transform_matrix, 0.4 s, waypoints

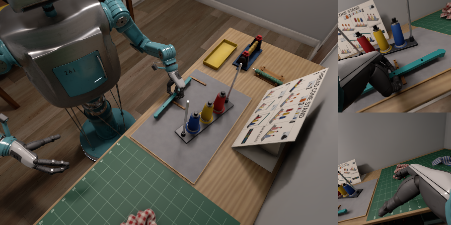R 448 -205 209, 10 86 -50, 99 -12 0, 96, tips 15 -12 123, 21 106 124, 4 106 125. L 384 327 32, 12 -36 -93, -94 -33 0, 3, tips 18 -33 106, 18 -60 108, 6 -44 64. Base. Camera 878 -73 860, -44 33 -84, 59 81 1
right matrix: 0.064 0.993 0.104 0.448 0.497 -0.122 0.859 -0.205 0.865 -0.003 -0.501 0.209; gripper: 0.096; thumb: 0.015 -0.012 0.123; index: 0.021 0.106 0.124; middle: 0.004 0.106 0.125
left matrix: 0.308 -0.944 0.121 0.384 -0.874 -0.331 -0.355 0.327 0.375 0.004 -0.927 0.032; gripper: 0.003; thumb: 0.018 -0.033 0.106; index: 0.018 -0.060 0.108; middle: 0.006 -0.044 0.064
base: 0.000 0.000 0.000

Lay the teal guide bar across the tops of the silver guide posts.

left matrix: 0.254 -0.962 0.099 0.425 -0.892 -0.272 -0.362 0.340 0.375 0.004 -0.927 0.117; gripper: 0.000; thumb: 0.019 -0.042 0.100; index: 0.021 -0.047 0.100; middle: 0.006 -0.046 0.063
